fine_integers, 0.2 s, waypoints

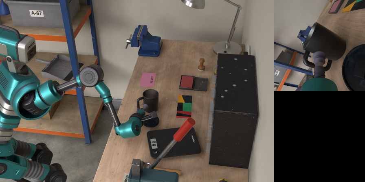R 516 -439 950, 82 57 -8, 35 -61 -71, 40. Camera -248 -1618 2134, 41 67 -61, 83 -55 -5
51555,-43941,95003,-18176,1760,-12877,4000

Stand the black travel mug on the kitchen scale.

52024,-43553,95003,-18186,1779,-12846,4000
